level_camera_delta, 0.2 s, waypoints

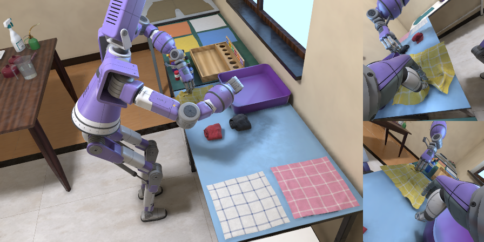R 72 1030 1292, -5 99 13, -39 -14 91, 52, tips 15 13 124, 21 80 125, 4 80 125, -13 81 122. L -105 1083 1505, 6 100 -5, -43 7 90, 0, tips 15 -40 124, 21 -54 125, 5 -50 125, -13 -47 121. Base. Camera 1876, -9 66 75, 99 13 0

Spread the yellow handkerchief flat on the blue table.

R500500500500500500501t500500500i500500500m500500500r500500500 L505506494500500500500t501489495i499507497m500503498r500500500 B500500500
